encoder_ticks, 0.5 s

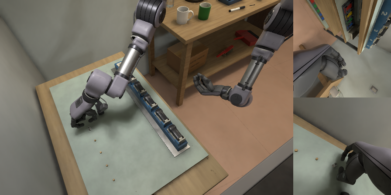R joints 19 7 44 -29 -38 62, 540 -408 43, 0 0 -100, 73 -68 0, 8, tips 16 30 109, 22 63 109, 5 43 75, -11 40 66, -27 38 60. L joints -6 -9 46 63 -86 21, 100 -61 41, -45 -80 40, -11 50 86, 10, tips 15 -34 124, 22 -59 125, 5 -59 125, -12 -60 122, -31 -61 110. Torso joints 661. Base. Camera 776 20 707, -54 -30 -78, -43 90 -5
2267,2129,2543,1720,1617,2750,8,16,30,109,22,63,109,5,43,75,-11,40,66,-27,38,60,1977,1943,2567,2764,1069,2288,10,15,-34,124,22,-59,125,5,-59,125,-12,-60,122,-31,-61,110,661,0,0,2048

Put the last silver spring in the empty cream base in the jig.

2323,2117,2387,1613,1696,2859,8,16,30,109,22,63,109,5,43,75,-12,40,67,-27,38,59,1977,1943,2567,2764,1069,2288,10,15,-35,124,22,-59,125,5,-59,125,-12,-60,122,-31,-61,110,661,0,0,2048
